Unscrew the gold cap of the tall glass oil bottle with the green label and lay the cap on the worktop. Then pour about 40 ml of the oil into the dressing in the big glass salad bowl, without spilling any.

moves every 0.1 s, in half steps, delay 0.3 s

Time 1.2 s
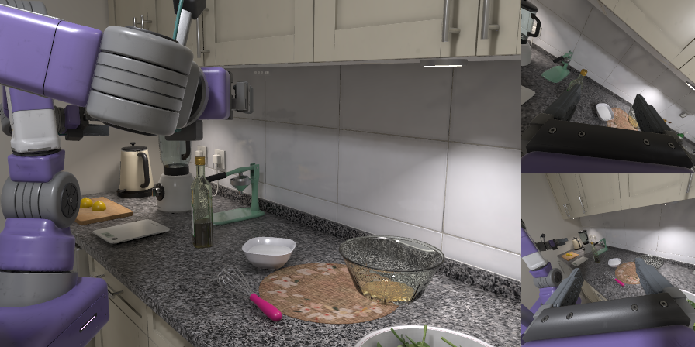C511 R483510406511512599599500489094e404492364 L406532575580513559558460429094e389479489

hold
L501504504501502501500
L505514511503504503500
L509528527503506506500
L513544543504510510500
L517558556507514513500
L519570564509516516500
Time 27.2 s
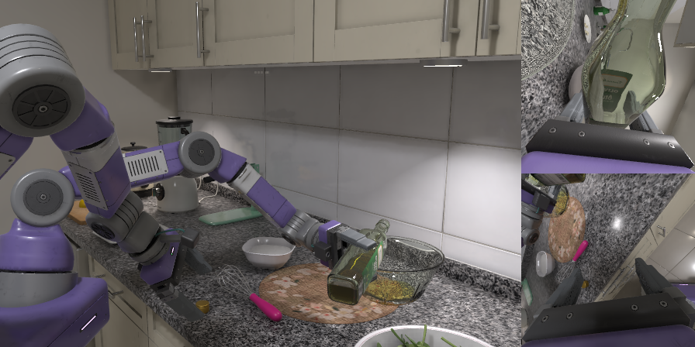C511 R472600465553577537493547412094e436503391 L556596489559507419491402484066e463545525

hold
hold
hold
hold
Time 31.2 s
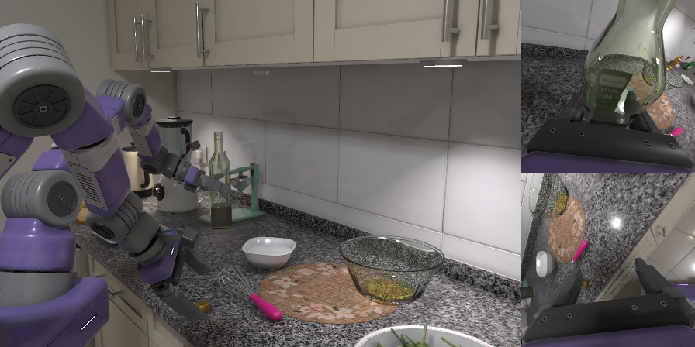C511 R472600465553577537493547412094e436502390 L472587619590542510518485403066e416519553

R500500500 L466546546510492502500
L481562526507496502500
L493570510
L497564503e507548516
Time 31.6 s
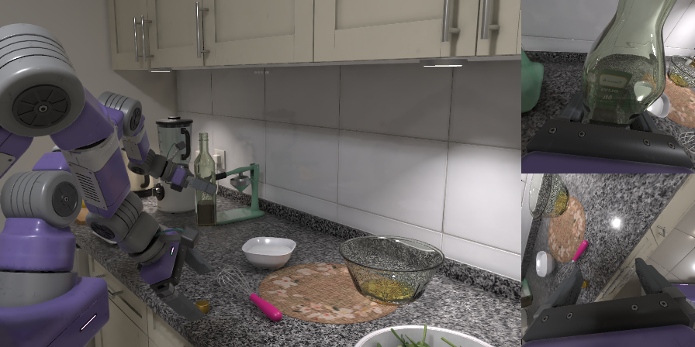C511 R472600465553577537493547412094e436502391 L461591635588542522525498403066e412528559

L499550499
L500532497
L499516499
L499506499
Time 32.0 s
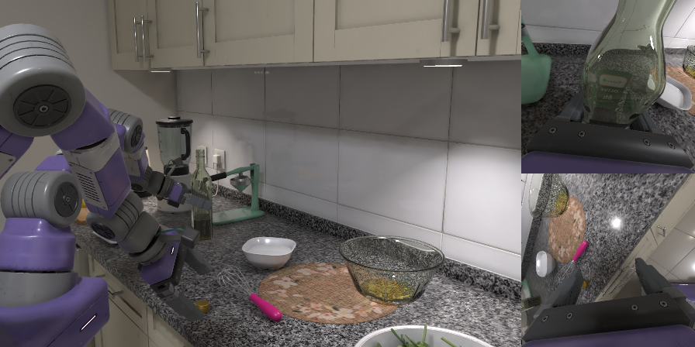C511 R472600465553577537493547412094e436503391 L459605637587543523526500403066e413538562

hold
hold
hold
hold
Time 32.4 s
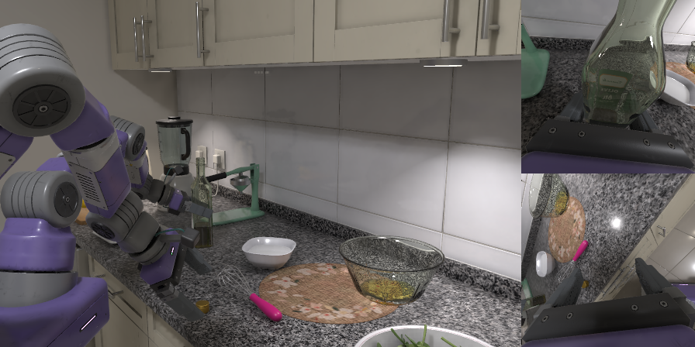C511 R472600465553577537493547412094e436502391 L459609637587542524526500403066e413540563

L501504499500500500522
hold
hold
hold
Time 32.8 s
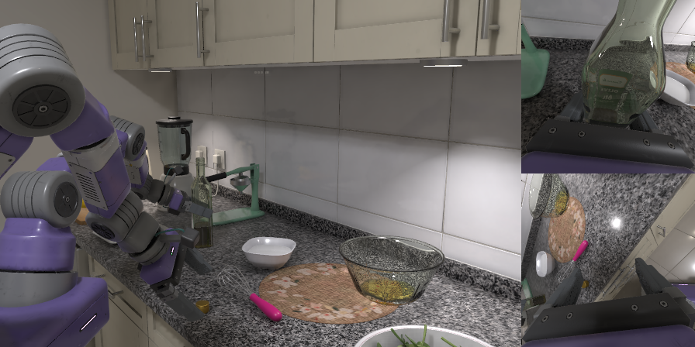C511 R472600465553577537493547412094e436503391 L459609637587542524526500403066e413540563

L500502500
hold
L497498500500500500506
L492496497
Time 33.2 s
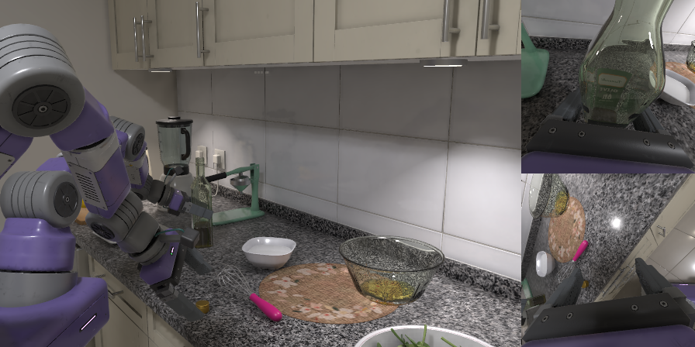C511 R472600465553577537493547412094e436503391 L459609637587542524526500403088e413540563

L482492495
L464482490
L445474486
L428464482
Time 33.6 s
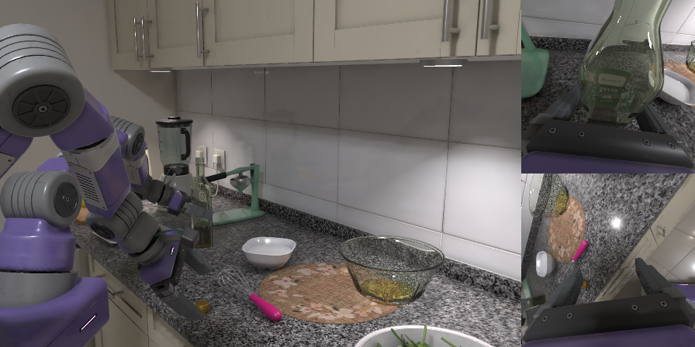C511 R472600465553577537493547412094e436503391 L458609636587542524526500403094e412539563

L417460479
L420462479500500500500
L431468480
L451476486
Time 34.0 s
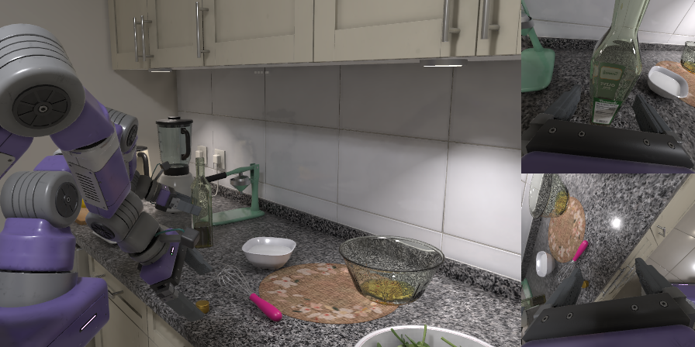C511 R472600465553577537493547412094e436503391 L445602633587542524526500404094e406531561

L468484492
L483492497
hold
hold
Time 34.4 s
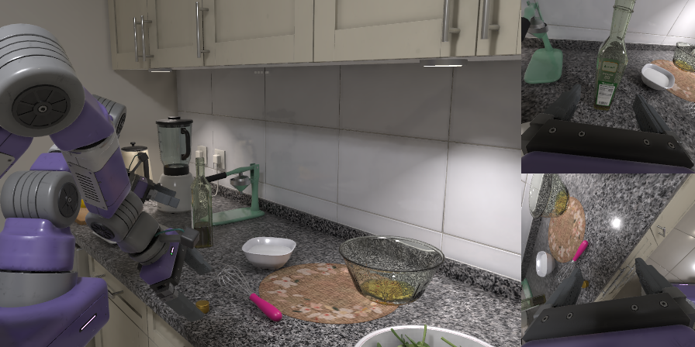C511 R472600465553577537493547412094e436503391 L432596629587542524526500404094e402526560

hold
hold
hold
hold
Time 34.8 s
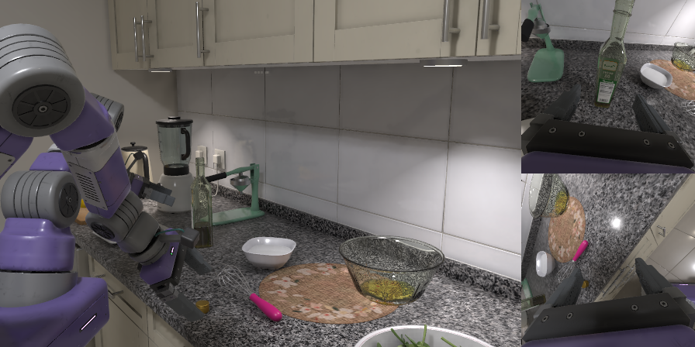C511 R472600465553577537493547412094e436503391 L431596629587542524526500404094e402526560

hold
hold
hold
hold
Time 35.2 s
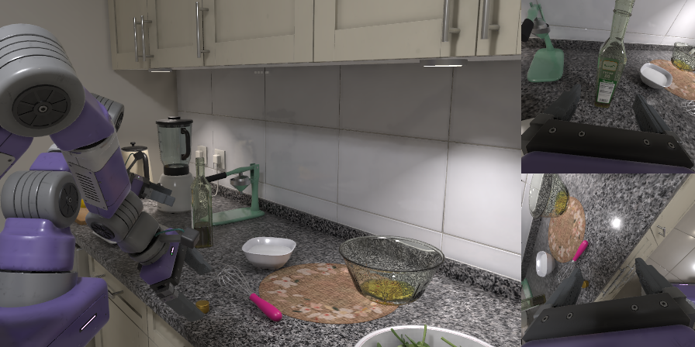C511 R472600465553577537493547412094e436503391 L431596629587542524526500404094e402526560

hold
hold
hold
hold
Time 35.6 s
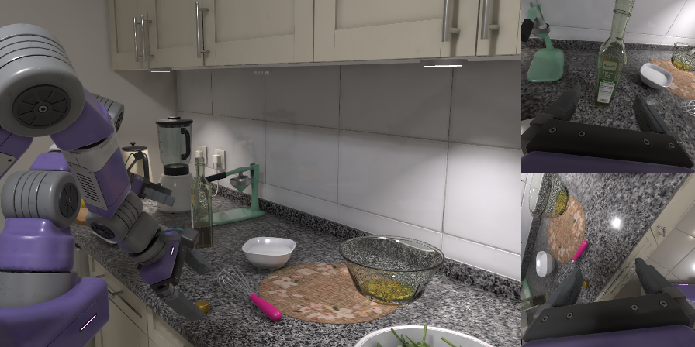C511 R472600465553577537493547412094e436503391 L431596629587542524526500404094e402526560

hold
hold
hold
hold
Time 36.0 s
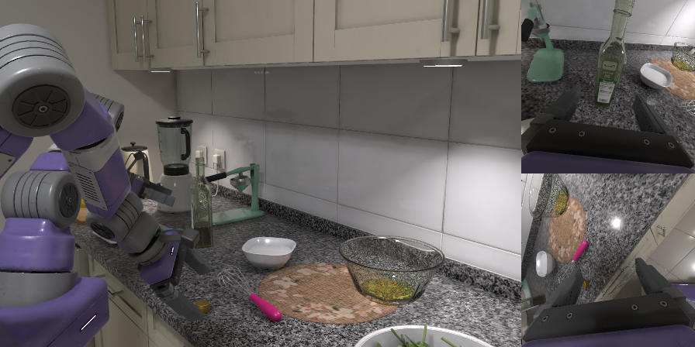C511 R472600465553577537493547412094e436503391 L431596629587542524526500404094e402526560

hold
hold
hold
hold
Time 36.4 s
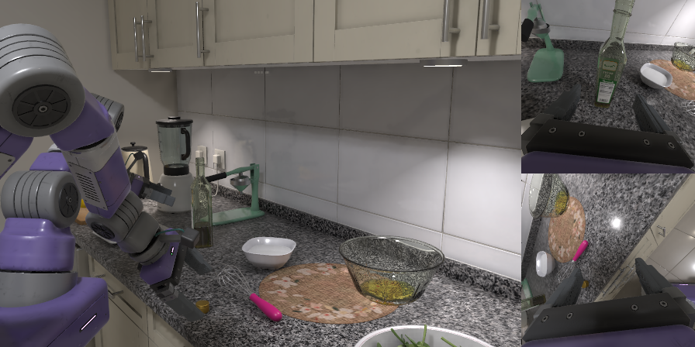C511 R472600465553577537493547412094e436503391 L431596629587542524526500404094e402526560

hold
hold
hold
hold
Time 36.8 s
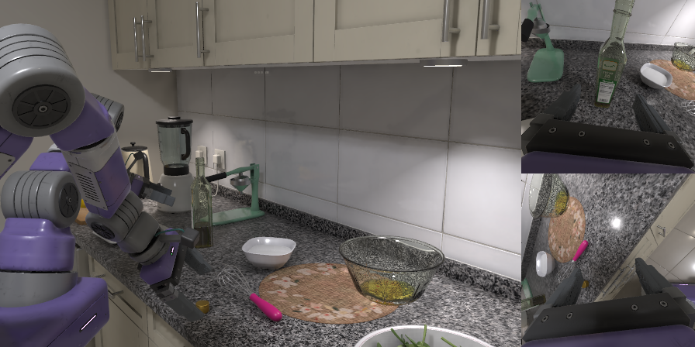C511 R472600465553577537493547412094e436503391 L431596629587542524526500404094e402526560

hold
hold
hold
hold
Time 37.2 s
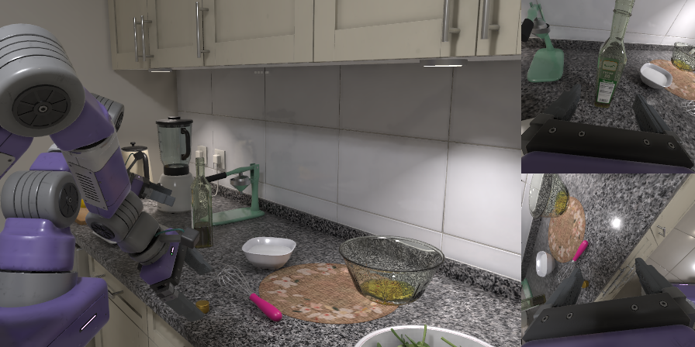C511 R472600465553577537493547412094e436503391 L431596629587542524526500404094e402526560

hold
hold
hold
hold
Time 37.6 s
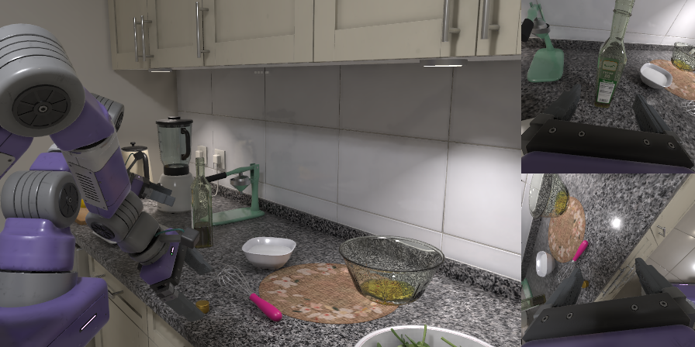C511 R472600465553577537493547412094e436503391 L431596629587542524526500404094e402526560

hold
hold
hold
hold
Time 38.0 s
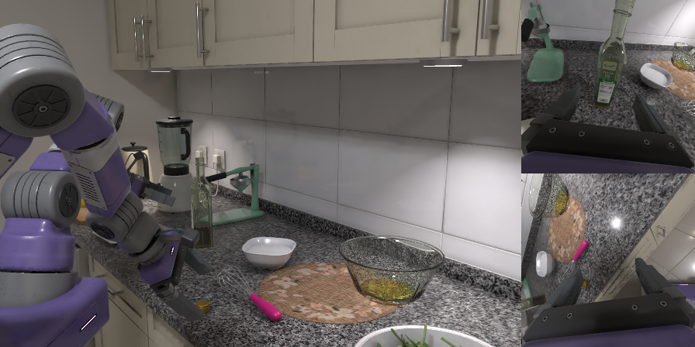C511 R472600465553577537493547412094e436503391 L431596629587542524526500404094e402526560

hold
hold
hold
hold
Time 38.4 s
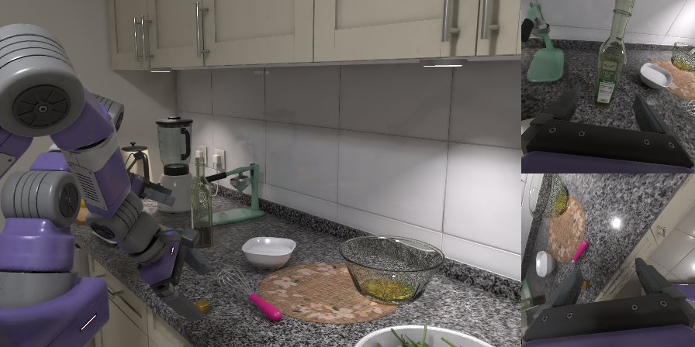C511 R472600465553577537493547412094e436503391 L431596629587542524526500404094e402526560

hold
hold
hold
hold
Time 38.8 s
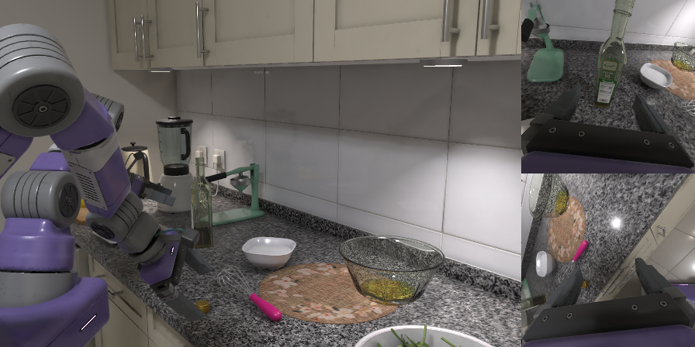C511 R472600465553577537493547412094e436503391 L431596629587542524526500404094e402526560

hold
hold
hold
hold
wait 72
done
